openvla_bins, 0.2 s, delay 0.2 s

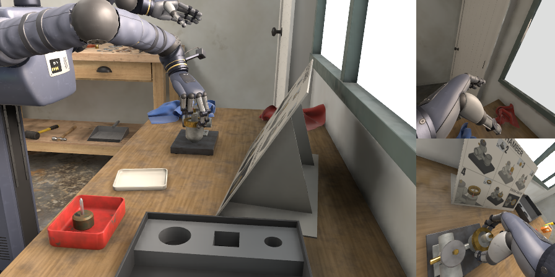R -38 -51 1073, 0 94 34, 60 27 -75, 53, tips 15 12 125, 24 80 125, 6 80 125, -10 43 56, -22 42 51. L -58 -404 1299, 82 56 -8, -41 50 -76, 96, tips 15 12 123, 21 -106 124, 4 -106 125, -13 -107 122, -28 -104 102. Base. Camera 396, 1 -94 -33

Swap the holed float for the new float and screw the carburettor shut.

128 128 128 127 200 154 102 128 128 128 128 128 128 128 128 128 128 128 128 128 128 128 128 128 128 128 128 128 255 128 128 128 128 128 128 128 128 128 128 128 128 128 128 128 128 128 128
